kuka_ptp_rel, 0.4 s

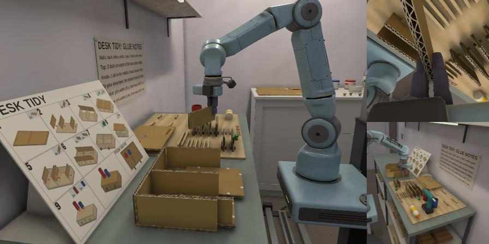R joints 26 9 41 111 -28 73 -61, 446 71 1001, 0 -1 -100, 86 -51 0, 6. Torso joints 405. Base. Camera 381 976 1205, 18 -95 -26, -98 -18 -3

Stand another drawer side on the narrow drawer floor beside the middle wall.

PTP_REL {A1 -13.55, A2 4.32, A3 0.54, A4 -4.84, A5 -3.41, A6 1.87, A7 27.20}
GRIP(0.0)
